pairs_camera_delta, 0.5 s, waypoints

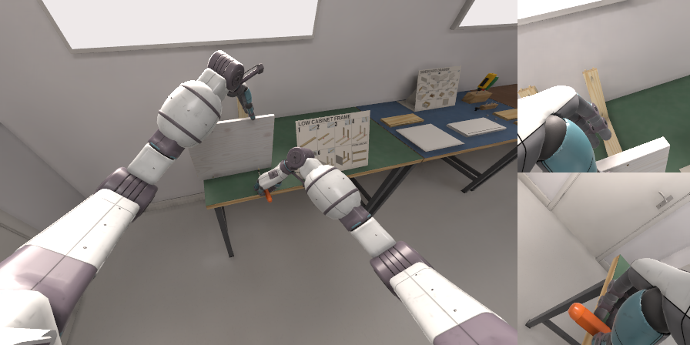R 38 86 877, -8 46 88, -97 18 -18, 16, tips 21 40 153, 33 78 154, 9 75 154. L -36 -258 787, 33 59 74, 27 69 -67, 46, tips 21 -25 153, 34 -91 155, 9 -91 155. Base. Head 2 46. Camera 1535, 0 -70 -72

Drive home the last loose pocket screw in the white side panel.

R: position x=+2 y=-1 z=+11 rotation rx=+0.1 ry=+0.1 rz=+0.1 grip=-15 thumb thumb_x=+3 thumb_y=+21 thumb_z=-7 index index_x=-2 index_y=-13 index_z=-4 middle middle_x=-1 middle_y=-7 middle_z=-3 | L: position x=+6 y=+12 z=+12 rotation rx=+0.2 ry=+0.0 rz=+0.0 grip=-3 thumb thumb_x=+1 thumb_y=-2 thumb_z=+0 index index_x=-1 index_y=+2 index_z=+0 middle middle_x=+0 middle_y=+2 middle_z=+0 | base forward=+0 left=+0 turn_left=+0.0 | head pan=+0.5 tilt=+0.0
